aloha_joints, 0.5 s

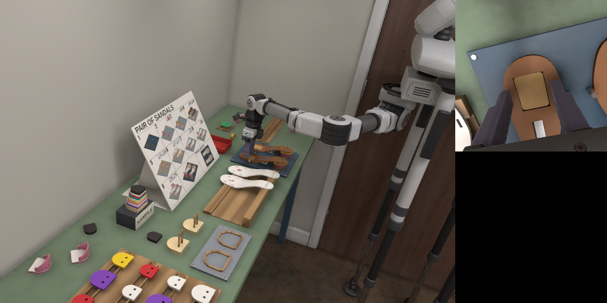R joints -66 91 94 98 -91 -86 -32, 741 153 36, 0 0 -100, -1 -100 0, 44. Torso joints 602. Base. Camera 373 1486 761, 29 -83 -47, -92 -38 11
[-1.152, 1.594, 1.648, 1.716, -1.583, -1.493, -0.553, 0.40, 0.602, 0.000, 0.000, 0.000]

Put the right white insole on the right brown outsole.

[-1.336, 1.659, 1.572, 1.827, -1.657, -1.550, -0.481, 0.40, 0.601, 0.000, 0.000, 0.000]
